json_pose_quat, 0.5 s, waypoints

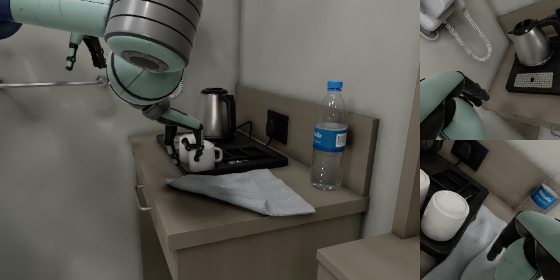R 442 -418 883, 5 -5 -100, 73 -68 8, 18, tips 15 23 124, 15 70 125, 6 43 74, -10 40 66. L 483 -83 1092, 0 0 -100, -100 0 0, 96, tips 15 12 123, 21 -106 124, 4 -106 125, -13 -107 122. Camera -191 -787 1135, 86 42 -27, 44 -90 0
{"right": {"position": [0.442, -0.418, 0.883], "rotation": [0.035, 0.916, 0.399, 0.014], "gripper": 0.018, "thumb": [0.015, 0.023, 0.124], "index": [0.015, 0.070, 0.125], "middle": [0.006, 0.043, 0.074], "ring": [-0.010, 0.040, 0.066]}, "left": {"position": [0.483, -0.083, 1.092], "rotation": [0.000, -0.708, 0.707, 0.000], "gripper": 0.096, "thumb": [0.015, 0.012, 0.123], "index": [0.021, -0.106, 0.124], "middle": [0.004, -0.106, 0.125], "ring": [-0.013, -0.107, 0.122]}}

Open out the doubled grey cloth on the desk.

{"right": {"position": [0.466, -0.513, 0.902], "rotation": [-0.008, 0.766, 0.643, 0.001], "gripper": 0.019}, "left": {"position": [0.483, -0.084, 1.092]}}
